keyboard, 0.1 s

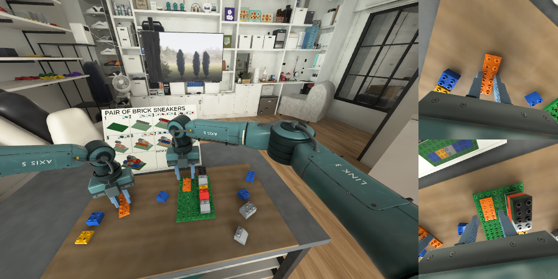R -92 392 398, 0 100 0, 99 0 12, 44. L -303 435 315, 0 100 0, 89 0 46, 25. Base. Camera 462, 0 50 86, 100 0 0

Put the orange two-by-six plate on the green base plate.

R> d6 r13 w1 e1 L> d1 r7 x25
